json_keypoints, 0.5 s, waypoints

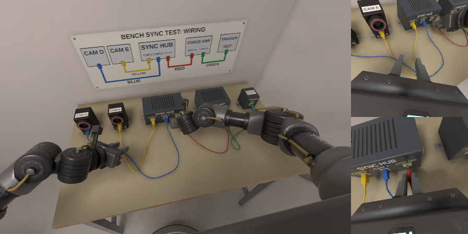R 635 -140 50, 65 0 -76, 0 -100 0, 12. L 480 123 148, 58 -41 -71, -58 -82 0, 32. Base. Camera 124 -15 725, 62 -13 -78, -20 -98 0
{"right": {"points": [556.6, -140.1, 140.6, 635.0, -124.1, 49.7, 635.1, -156.2, 49.8]}, "left": {"points": [410.5, 171.5, 232.9, 465.0, 101.6, 147.9, 494.9, 143.9, 148.1]}, "base": [0.0, 0.0, 0.000]}

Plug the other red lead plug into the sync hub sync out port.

{"right": {"points": [571.3, -140.0, 139.6, 650.4, -130.0, 49.4, 650.4, -150.5, 49.4]}, "left": {"points": [410.9, 171.4, 232.7, 465.3, 101.5, 147.7, 495.2, 143.8, 147.8]}}
